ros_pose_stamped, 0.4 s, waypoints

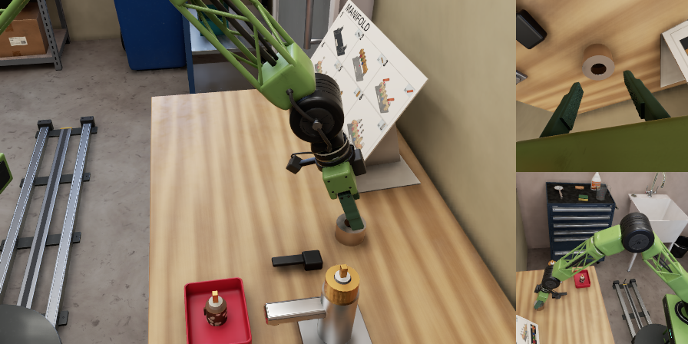R 985 92 946, 37 4 -93, -9 100 0, 70. Camera 908 -646 1616, -11 77 -63, 99 15 0
pose: {position: {x: 0.9855, y: 0.0917, z: 0.9456}, orientation: {x: -0.044, y: 0.981, z: 0.010, w: 0.190}}
gripper: {position: 0.0703}

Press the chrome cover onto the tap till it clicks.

pose: {position: {x: 0.9857, y: 0.0907, z: 0.9426}, orientation: {x: -0.044, y: 0.981, z: 0.010, w: 0.190}}
